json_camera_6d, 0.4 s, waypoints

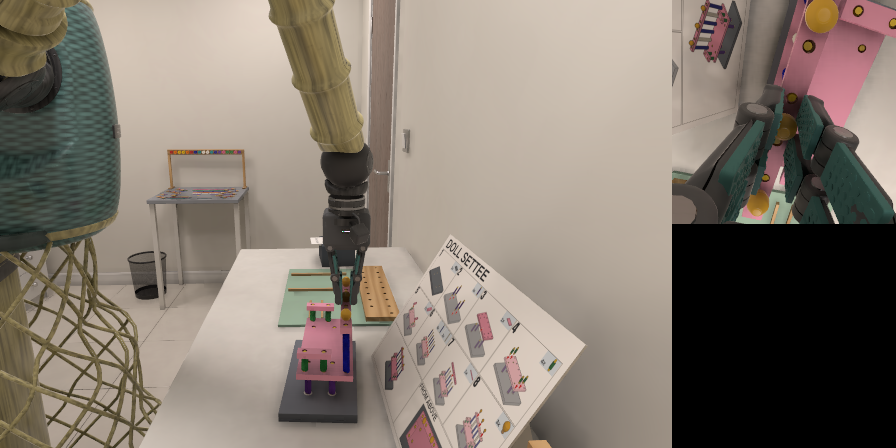R 18 119 787, 0 97 25, -100 -1 2, 13. Base. Camera 493, 0 -97 -25
{"arm": {"position": [0.018, 0.119, 0.787], "rotation": [-0.024, 0.247, -0.969, -1.000, -0.006, 0.024], "gripper": 0.013}, "base": [0.000, 0.000, 0.000]}

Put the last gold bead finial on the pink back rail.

{"arm": {"position": [0.019, 0.120, 0.788], "rotation": [-0.021, 0.247, -0.969, -1.000, -0.006, 0.021], "gripper": 0.028}, "base": [0.000, 0.000, 0.000]}
